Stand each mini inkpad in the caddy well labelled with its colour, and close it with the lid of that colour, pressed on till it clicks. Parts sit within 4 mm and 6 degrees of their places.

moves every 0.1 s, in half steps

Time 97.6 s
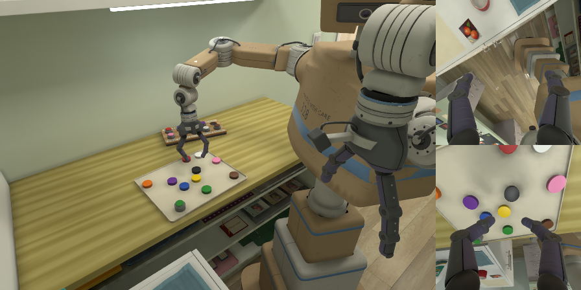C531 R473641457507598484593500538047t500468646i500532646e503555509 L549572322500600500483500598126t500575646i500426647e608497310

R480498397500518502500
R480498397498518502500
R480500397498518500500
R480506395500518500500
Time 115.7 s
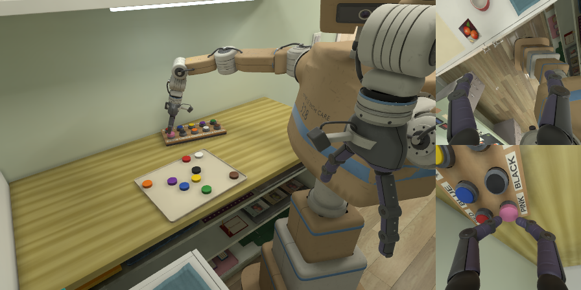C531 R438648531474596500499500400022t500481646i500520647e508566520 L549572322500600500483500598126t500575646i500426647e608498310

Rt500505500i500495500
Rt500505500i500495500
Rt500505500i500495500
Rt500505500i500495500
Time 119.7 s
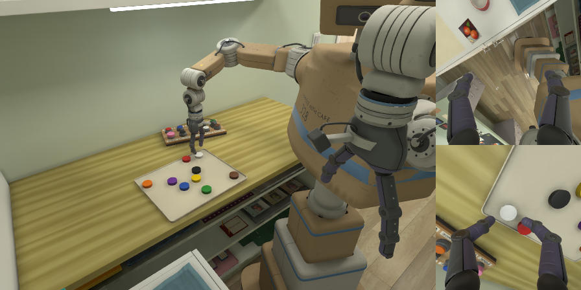C531 R474652493500600500465500406048t500468646i500532647e511559525 L549572322500600500483500598126t500575646i500426647e608498310

R504504500
hold
hold
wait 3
R500498500
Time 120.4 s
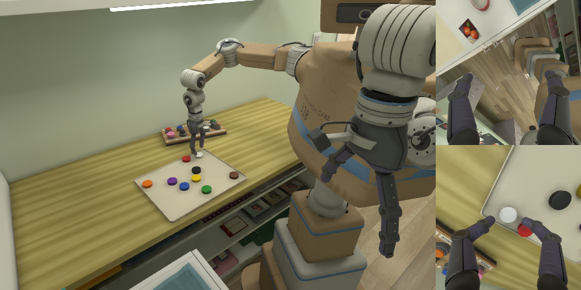C531 R474653493500600500465500406048t500468646i500532647e511559524 L549572322500600500483500598126t500575646i500426647e608498310

hold
hold
hold
R502516502
R502534502t500505500i500495500
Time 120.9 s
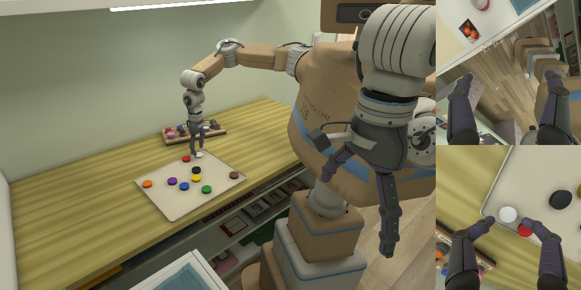C531 R474654493500600500465500406048t500468646i500532647e510560524 L549572322500600500483500598126t500575646i500426647e608498310

R502534500
R502520498t500505500i500495500
R502506500t500505500i500494500
Rt500505500i500495500
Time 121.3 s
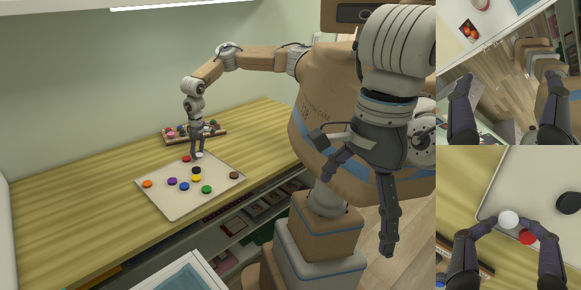C531 R474660493500600500465500406038t500473646i500527647e510563523 L549572322500600500483500598126t500575646i500426647e608498310

R502500502t500505500i500495500
Rt500502499i500495498
R502488502t500507497i500487496
R502474504t500511496i500480494
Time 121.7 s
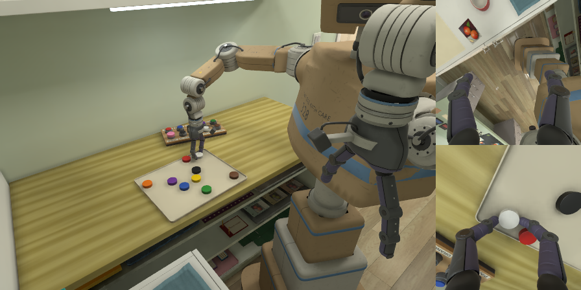C531 R474659493500600500465500406033t500475646i500525646e510563523 L549572322500600500483500598126t500575646i500426647e608498310

R503454506t500513496i500480494
R505440514t500513496
R508438537e519460526
R510442563e530458537
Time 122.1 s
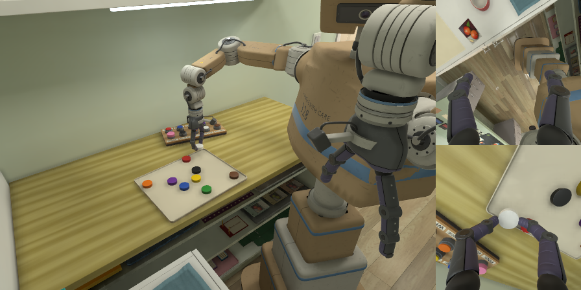C531 R474648497500600500465500406032t500476646i500524646e513557528 L549572322500600500483500598126t500575646i500426647e608498310

R512454583
R513472595
R512484601t500511497i500485496
R514492601t500507498i500491498
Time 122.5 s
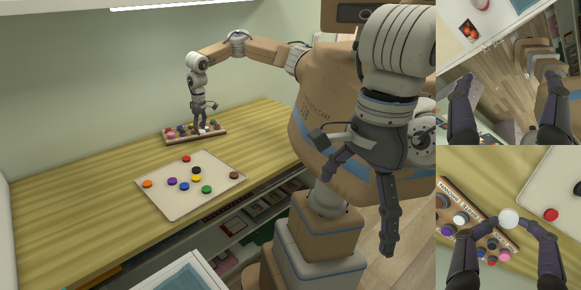C531 R477641517500600499465499406032t500476646i500524646e522553538 L549572322500600500483500598126t500575646i500426647e608498310

R514502603t500506498i500493498
R514508599i500491498
R512516585
R511522571t500506499i500491498
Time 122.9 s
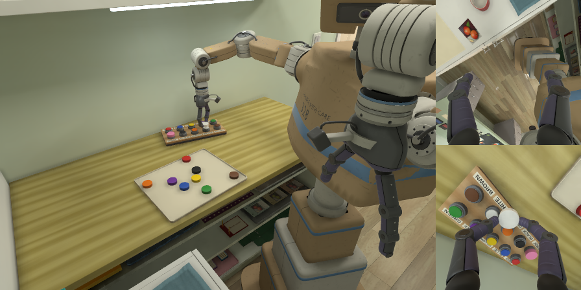C531 R479644539500600499465499406033t500476646i500525646e529556543 L549572322500600500483500598126t500575646i500426647e608498310

R506524546t500507498i500489497
R505522528t500506499i500491498
R503516514
R502508504
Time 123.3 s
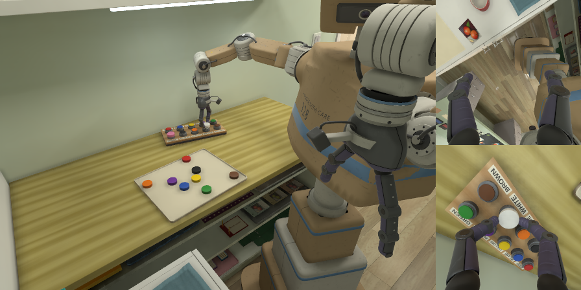C531 R480649546500600499465500406033t500475646i500525646e529558544 L549572322500600500483500598126t500575646i500426647e608498310

hold
hold
hold
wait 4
R502498500t500505499i500494499
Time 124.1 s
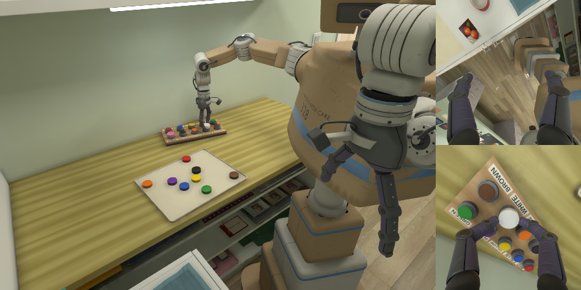C531 R480650546500600500465500406033t500475646i500525647e529558544 L549572322500600500483500598126t500575646i500426647e608498310

R500504500t500503499i500496499
R500508500t500501500i500498500
R500508500t500499500i500501500
R502506498t500497500i500503500
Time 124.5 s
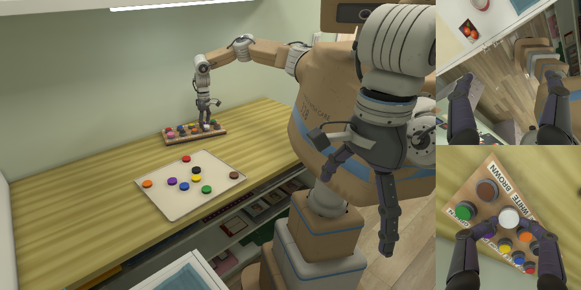C531 R480652547500600500465500406035t500475646i500526647e528559543 L549572322500600500483500598126t500575646i500426647e608498310

R502502498t500495500i500504500
Rt500496500
R502492498
R504482498
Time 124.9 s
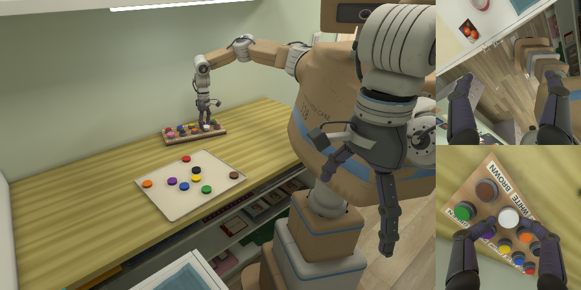C531 R480652546500600500465500406043t500470646i500530647e528559543 L549572322500600500483500598126t500575646i500426647e608498310

R504474498t500506500i500494500
R504476498i500494500
R504482498
Rt500506500i500494500
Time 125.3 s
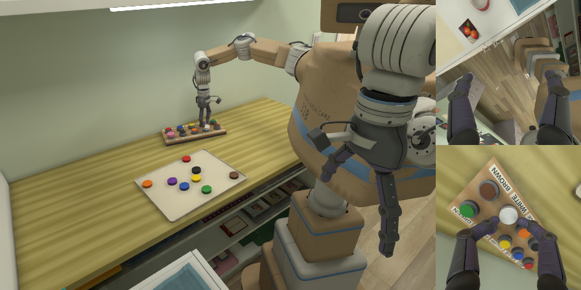C531 R480648546500600500465500406031t500476646i500524647e529558544 L549572322500600500483500598126t500575646i500426647e608498310

R502494498t500506500i500494500
Rt500506500i500494500
Rt500506500i500494500
Rt500506500i500494500
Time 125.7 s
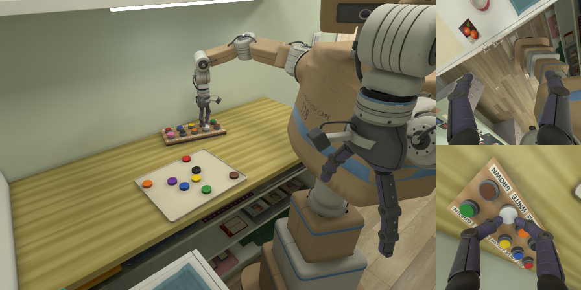C531 R480648546500600500465500406017t500483646i500517647e529558544 L549572322500600500483500598126t500575646i500426647e608498310

Rt500506500i500494500
Rt500506500i500494500
Rt500506500i500494500
Rt500506500i500494500
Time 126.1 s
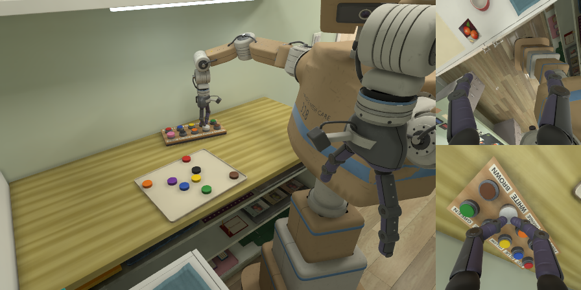C531 R480648546500600500465500406005t500490646i500512647e529558544 L549572322500600500483500598126t500575646i500426647e608498310

Rt500506500i500494500
R504500498t500502499i500496499
R504504498t500511495i500483492
R504510498t500517491i500475486
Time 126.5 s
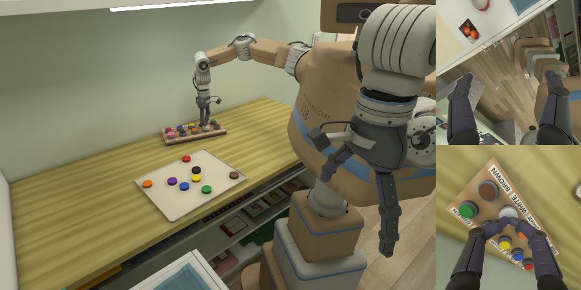C531 R480649546500600500465500406000t500495646i500506646e529558544 L549572322500600500483500598126t500575646i500426647e608498310

R504514498t500510495i500486493
R504516500t500503499i500495498
R504522500t500517491i500475486
R504524500500498500500t500530480i500458468
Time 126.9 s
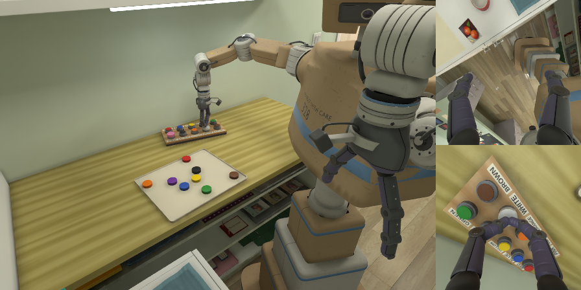C531 R480650546500600500465500406000t500495645i500506646e529559543 L550573322500600500483500598126t500575646i500426647e607497310

Rt500537471i500450453
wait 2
Ri500451454
R504512504t500531477i500455461
R504498504t500509492i500478485
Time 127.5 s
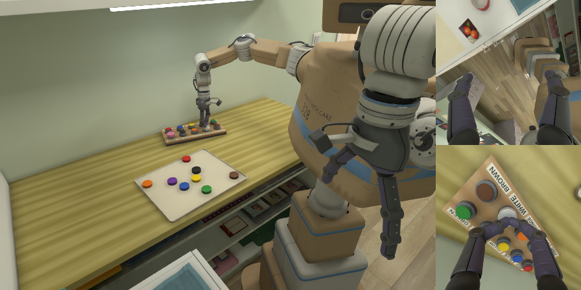C531 R480650546499600500465500406000t500497644i500506645e529559543 L549573322500600500483500598126t500575646i500426647e607497310

R504484502t500481501i500512500
R504474502t500471502i500526501
R501466488502502502500i500527503
R495462466502506504500
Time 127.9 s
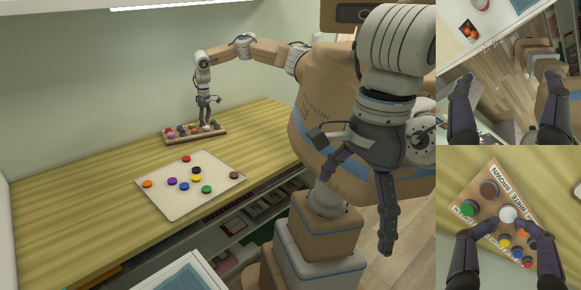C531 R480647546500600500465500406025t500476645i500518645e530557544 L549572322500600500483500598126t500575646i500426647e608498310

R486466441503510508500
R480478418505512510500t500499500e485486487
R472486400505516514500
R469492392506518516500
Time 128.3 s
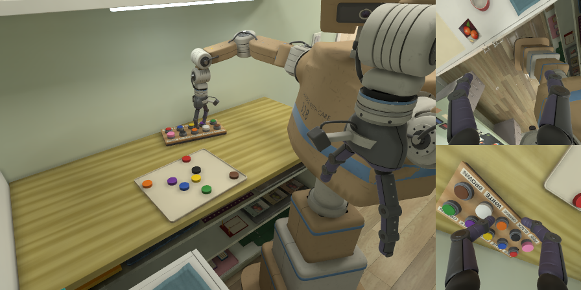C531 R475641529492600505456501410047t500467646i500531647e528555542 L549572322500600500483500598126t500575646i500426647e608497310

R471496392508520515500
R474498394508520515500
R471504390508520515500
R471512392508520515500e431496412
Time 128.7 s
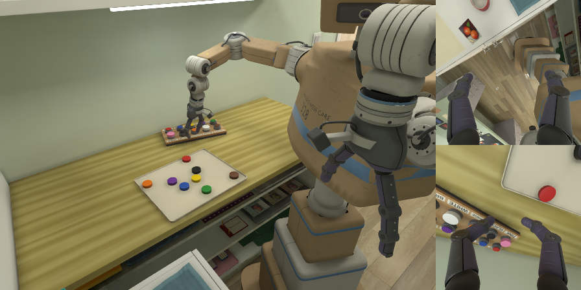C531 R468642506482598513444500417047t500467646i500531647e516555531 L549572322500600500483500598126t500575646i500426647e608497310

R474524402510520515500e434498402
R478530418510520515500e444506401
R486534439509520513500
R493534465507514509500
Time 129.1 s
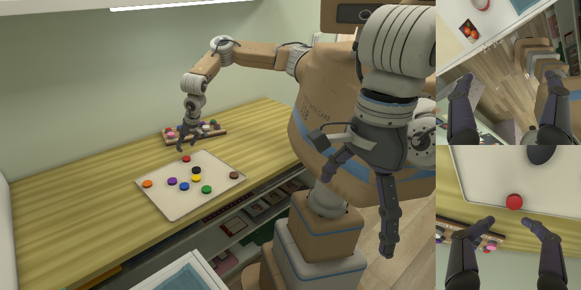C531 R462649488475594523432500427047t500467646i500531647e504556511 L549573322500600500483500598126t500575646i500426647e608498310

R496526482505508506500
R499514494502504504500
R502506498
R502500500
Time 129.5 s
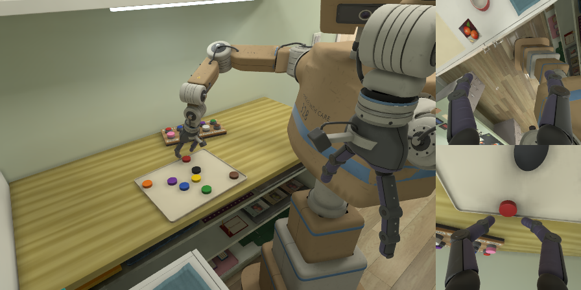C531 R461653486474593527429500430047t500467646i500531647e502559506 L549572322500600500483500598126t500575646i500426647e608498310

hold
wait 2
R502498502
R502498504
hold
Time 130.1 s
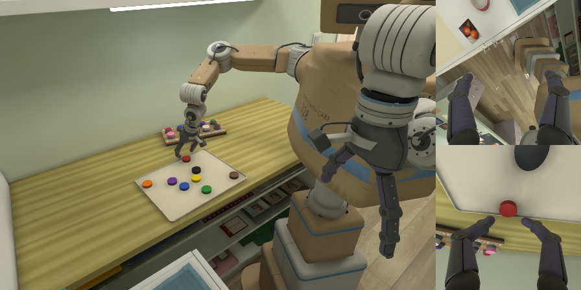C531 R461653486474593527429500429047t500467646i500531647e502559506 L549572322500600500483500598126t500575646i500426647e608498310

hold
R502498502500502500500
hold
R502500500
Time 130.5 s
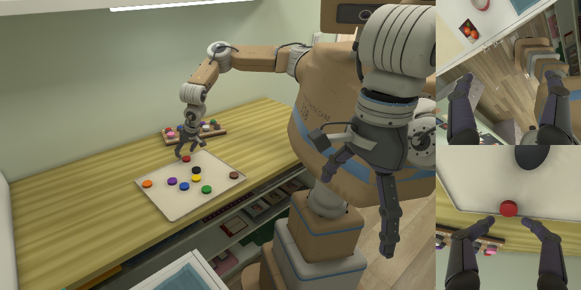C531 R461653486474593527428500430047t500467646i500531647e502559506 L549572322500600500483500598126t500575646i500426647e608498310

R502518500
R502534500t500505500i500495500
R502532500
R504520502t500505500i500495500
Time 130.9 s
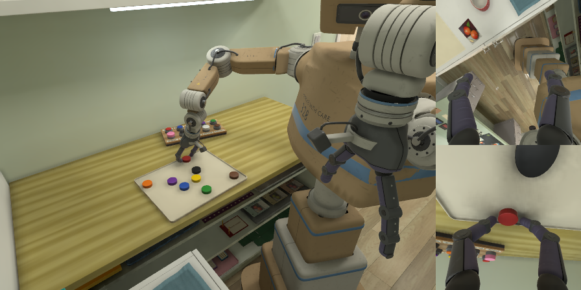C531 R461659486474593527428500430041t500471646i500529647e501563505 L549572322500600500483500598126t500575646i500426647e608498310

R502508502t500505500i500495500
Rt500505500i500495500
hold
R504502502t500505500i500495500
